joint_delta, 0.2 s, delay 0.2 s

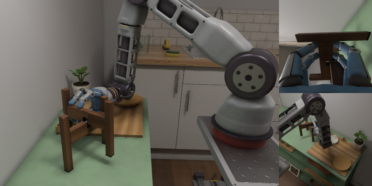R joints 32 54 120 88 90 7, 787 -23 138, 50 86 0, -1 0 -100, 33, tips 19 -24 146, 18 25 146, -18 25 146, -18 -24 146. Torso joints 408. Camera 599 613 451, 0 -93 -36, -100 -1 3

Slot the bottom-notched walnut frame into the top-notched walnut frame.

R500515494500500492485t500535482i500451470m500451470r500547472
